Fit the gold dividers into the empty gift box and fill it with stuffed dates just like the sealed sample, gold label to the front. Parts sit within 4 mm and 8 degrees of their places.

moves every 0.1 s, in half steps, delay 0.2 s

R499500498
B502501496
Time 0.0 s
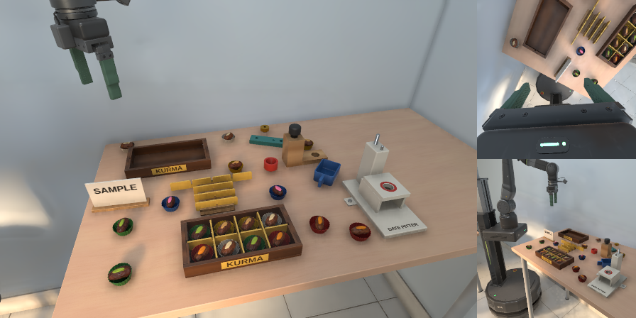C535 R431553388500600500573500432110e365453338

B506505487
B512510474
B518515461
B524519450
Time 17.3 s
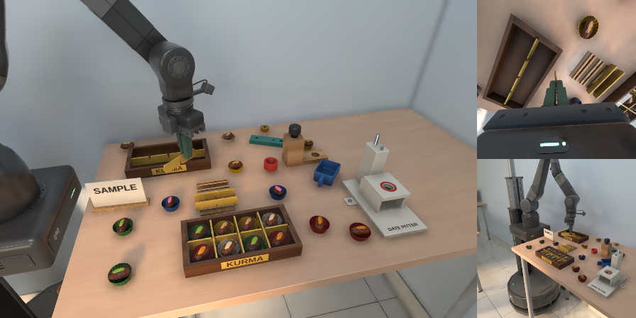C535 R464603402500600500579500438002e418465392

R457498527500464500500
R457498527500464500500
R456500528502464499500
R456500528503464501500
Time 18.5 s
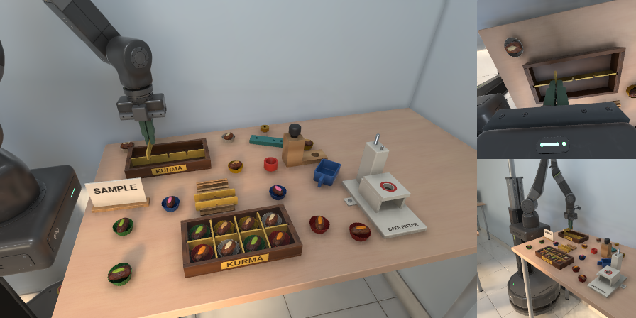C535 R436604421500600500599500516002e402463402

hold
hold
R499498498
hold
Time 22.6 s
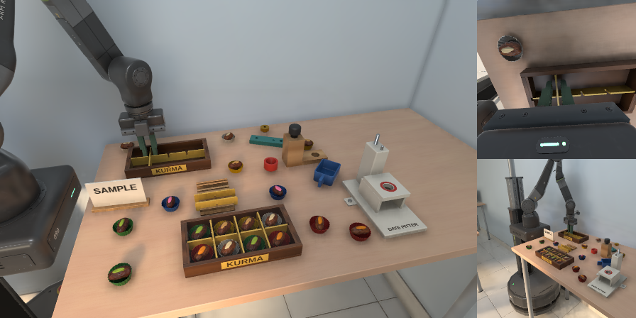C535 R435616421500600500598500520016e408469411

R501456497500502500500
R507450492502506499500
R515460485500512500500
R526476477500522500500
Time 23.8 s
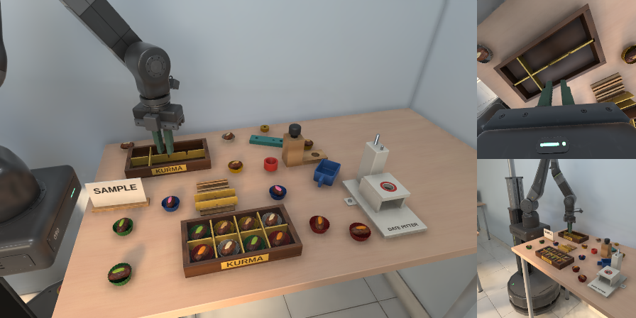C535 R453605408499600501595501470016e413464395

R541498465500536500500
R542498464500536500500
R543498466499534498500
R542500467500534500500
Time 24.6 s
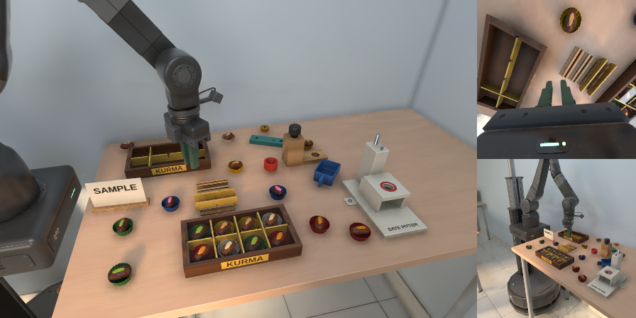C535 R471605394500600501568501427016e423467389

R542498467500534500500
R542500467500534500500
R542500467500536500500
R540500468500534500500
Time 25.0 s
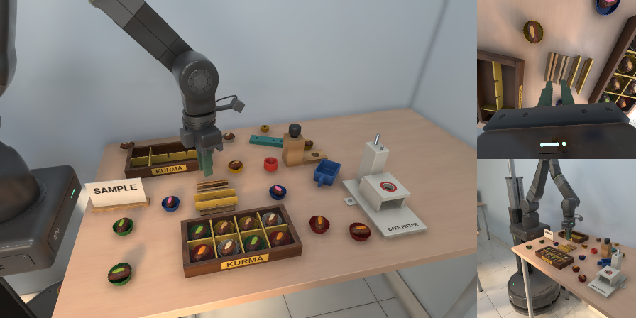C535 R480605387500600501546501411016e428469385

R534504471499530498500
R523514479499522498500
R512520489500512500500
R505514497
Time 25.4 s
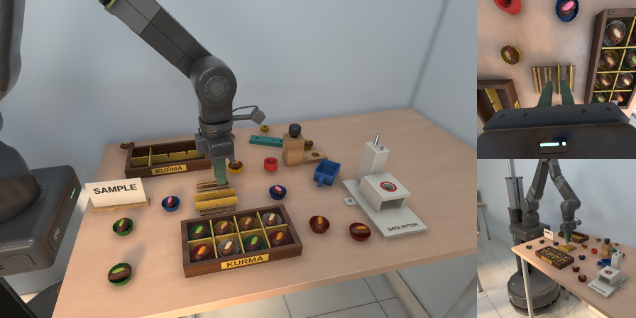C535 R489607380500600500522500402016e435473381

hold
R497498499
hold
hold
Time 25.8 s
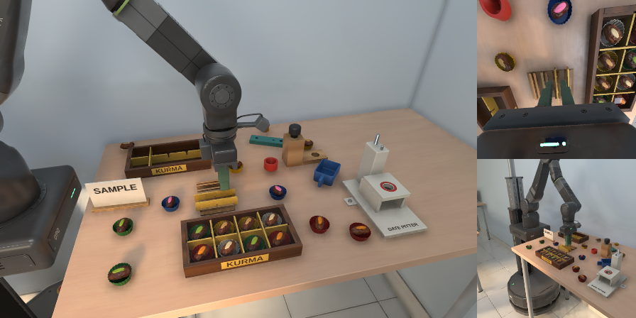C535 R489609379500600500520501402016e437474381

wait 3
R498510501500502500500
R498522501
R498526501
R498524501
R498518501
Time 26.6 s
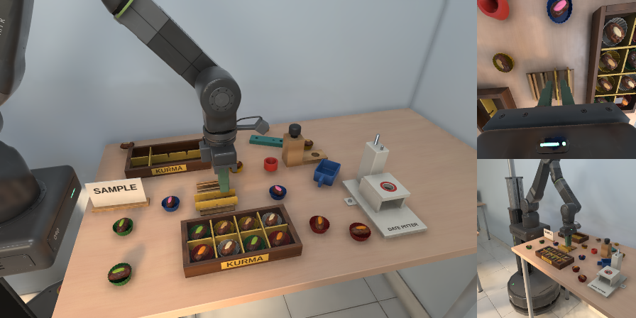C535 R489611379500600500519500402016e438475381

R497514499
hold
hold
hold
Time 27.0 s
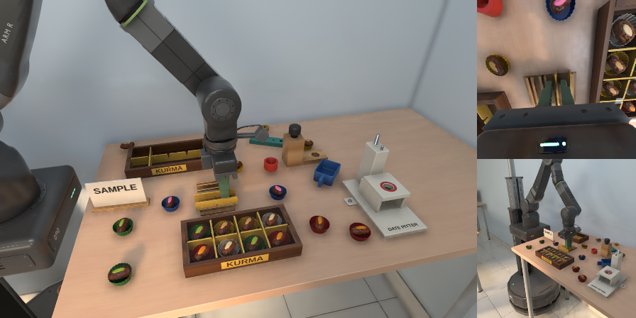C535 R489616380500600500519500402016e441478382

R498498501500500500484
hold
hold
hold
hold
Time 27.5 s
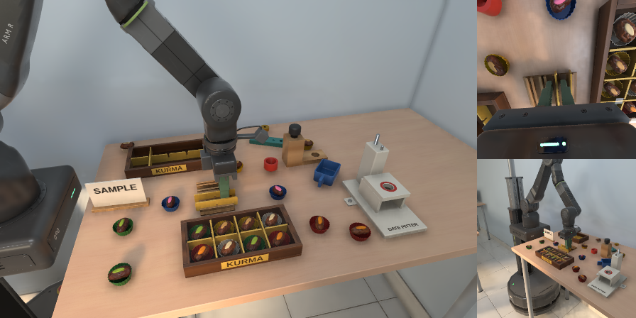C535 R489616380500600500519500402008e441478382

hold
hold
hold
R499476498
R497454499499500498500
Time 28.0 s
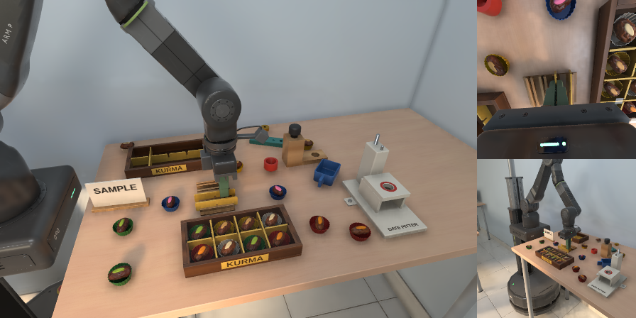C535 R489616380500600500519500402002e441478382

R493444504499494498500
R486448512500488500500
R480466522500478500500
R473484530500470500500
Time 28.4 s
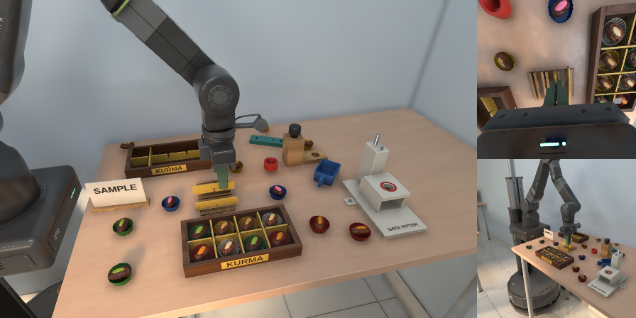C535 R489608380500600500521500402002e436473381

R467494533500466500500
R466498534500466500500
R464498535500464500500
R464500535501464502500
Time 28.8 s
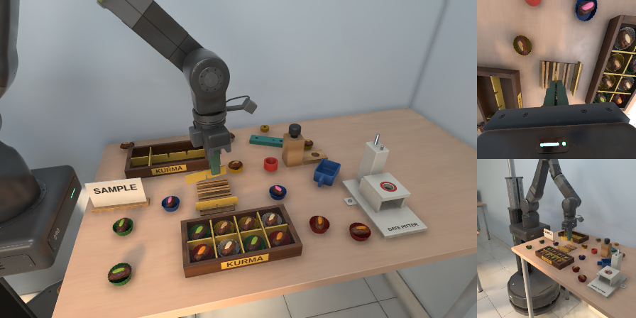C535 R483603386500600500541500409002e429469383

R466498534501464502500
R466498534500464500500
R466498534502464499500
R466500534502466499500
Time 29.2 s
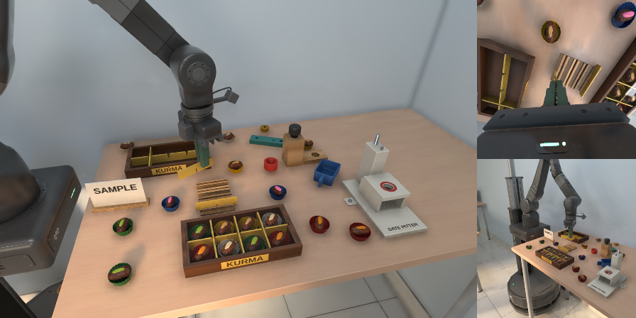C535 R476603394500600500564500423002e425468387

R466500534500464500500
R464498535500464500500
R466498534500464500500
R466498534500464500500
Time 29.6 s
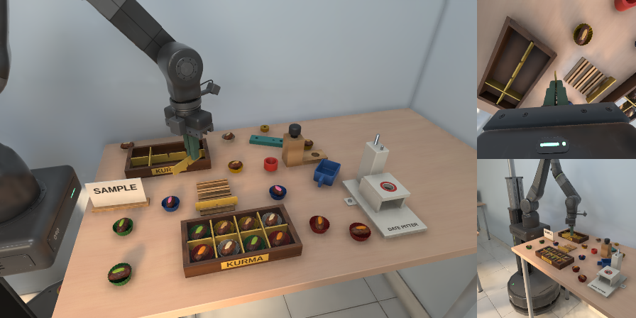C535 R469604401500600500583500444002e421467391

R466500534501466502500
R466500534501466502500
R466498534500464500500
R464498535500464500500
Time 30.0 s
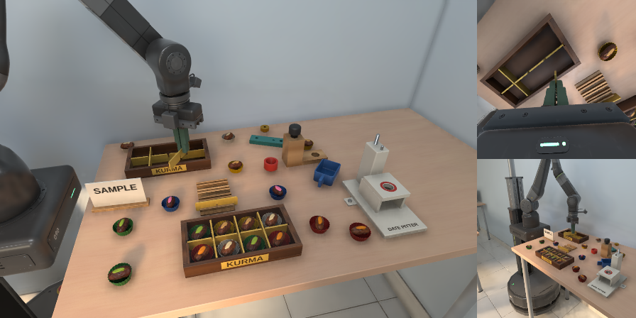C535 R462603409500600500595500468002e416466395

R466498534502464499500
R467500533502464499500
R467502531500466500500
R470504529500470500500
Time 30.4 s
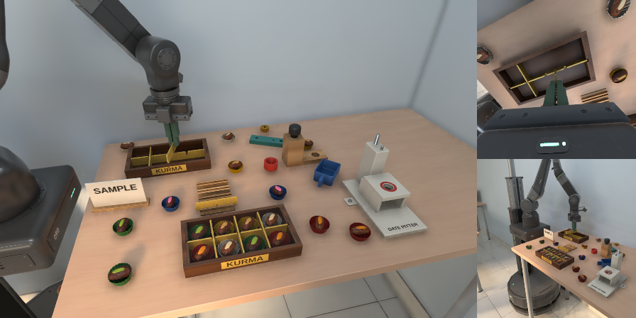C535 R454603417500600500600500495002e411465399

R479512520501478502500
R487520509501488502500
R495514503
hold
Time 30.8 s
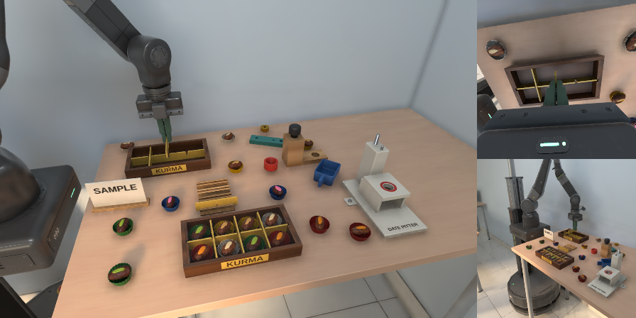C535 R448605423500600500598500517002e408465403

hold
hold
R499500498
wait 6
R499500498500498500500
R499504498
R500508500
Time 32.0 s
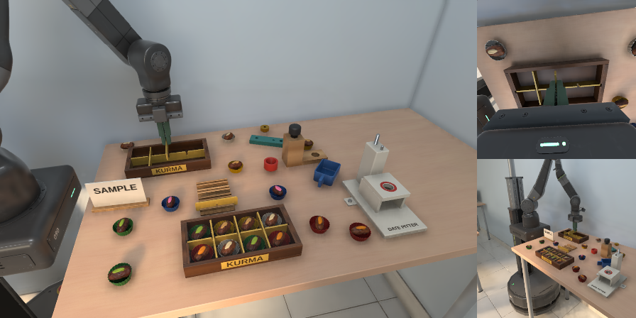C535 R448607424500600500598500519002e409466405

R499510498
R499510498
R499510498
R499510498
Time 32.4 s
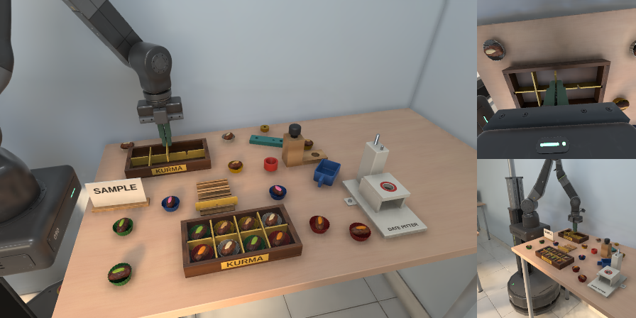C535 R448609424500600500598500520002e410467406

R499510498
R499510498
R499510498
R499510498
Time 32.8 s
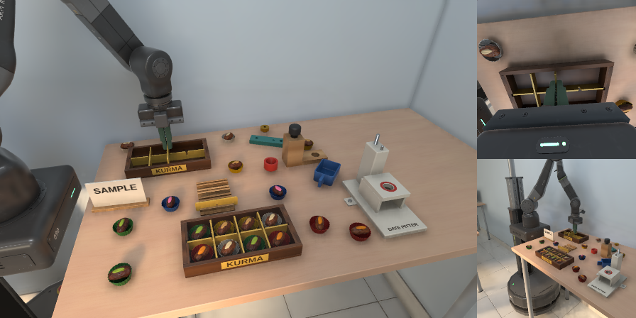C535 R448611424500600500598500520002e412469407

R499510498
R499510498
R499510498
R499508498
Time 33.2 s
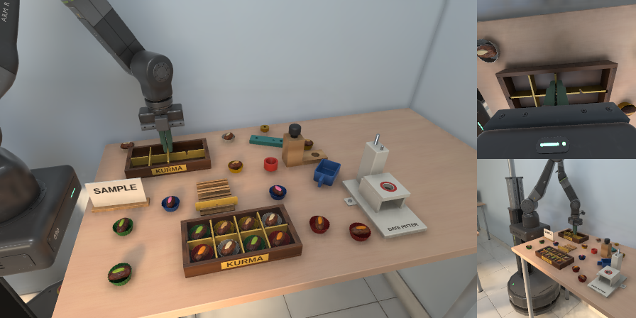C535 R448614424500600500598500520002e413470409

R499504498
hold
hold
R499500498500500500514
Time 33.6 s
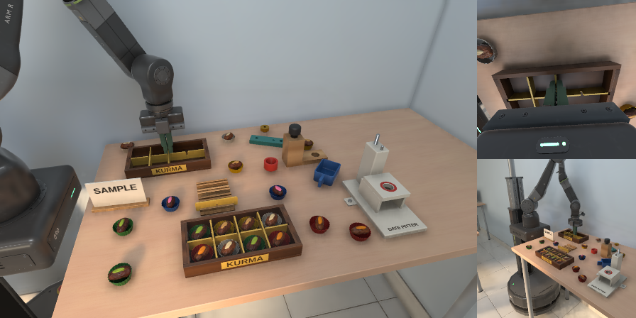C535 R448615424500600500598500520002e414472410

hold
hold
hold
hold
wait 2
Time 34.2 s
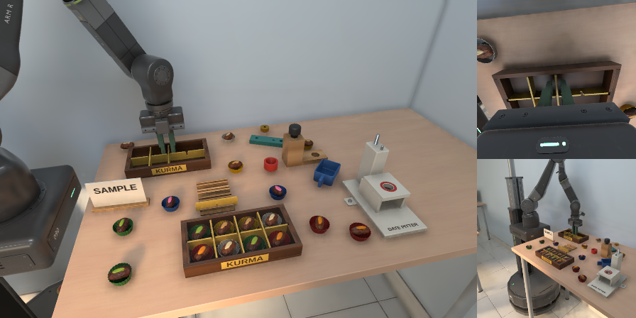C535 R448616424500600500598500520016e415472410

hold
R499476498
R499454498
R505452493501506497500
R512460485502514499500
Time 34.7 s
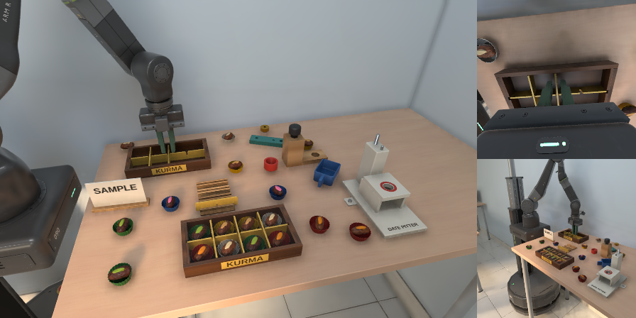C535 R448612424500600500598500520016e413470409

R519474472500522500500
R528488463500530500500
R532498458500534500500
R535500459500536500500
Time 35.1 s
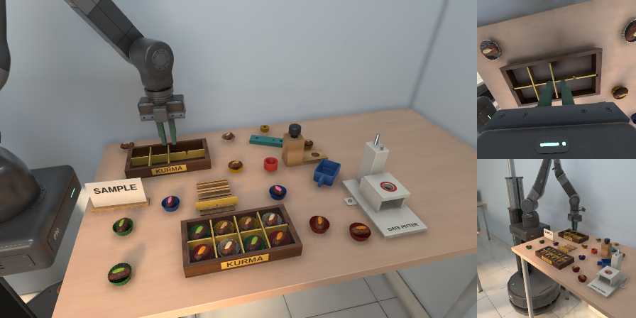C535 R451605420500600500600500507016e410465402

R532500458500536500500
R532498458500536500500
R532498458500536500500
R535500459500536500500
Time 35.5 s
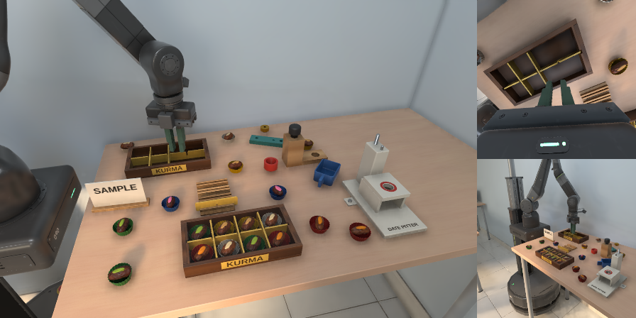C535 R459605411500600501598500480016e415466397

R532500458499534498500
R532498458499534498500
R533498460500536500500
R535498459500536500500
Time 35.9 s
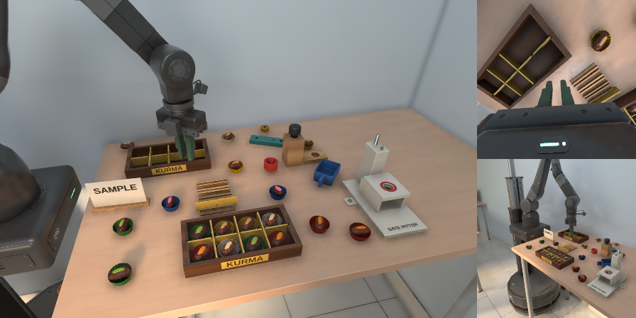C535 R467605401500600500587500451016e421467392

R532500458500536500500
R532500458500536500500
R532498458500536500500
R532498458499534498500
